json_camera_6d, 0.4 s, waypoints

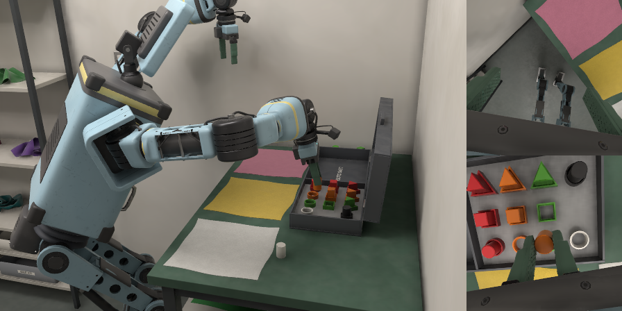R 246 68 1402, 30 90 31, -19 38 -91, 23. L -17 -357 1757, 5 92 38, 34 34 -88, 110. Base. Camera 718, -5 -93 -37
{"right": {"position": [0.246, 0.068, 1.402], "rotation": [0.934, -0.213, -0.285, -0.191, 0.377, -0.906], "gripper": 0.023}, "left": {"position": [-0.017, -0.357, 1.757], "rotation": [0.940, -0.174, 0.295, 0.338, 0.340, -0.877], "gripper": 0.110}, "base": [0.000, 0.000, 0.000]}

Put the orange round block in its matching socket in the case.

{"right": {"position": [0.243, 0.064, 1.457], "rotation": [0.937, -0.214, -0.277, -0.180, 0.384, -0.906], "gripper": 0.017}, "left": {"position": [-0.017, -0.357, 1.757], "rotation": [0.940, -0.171, 0.295, 0.337, 0.337, -0.879], "gripper": 0.110}, "base": [0.000, 0.000, 0.000]}
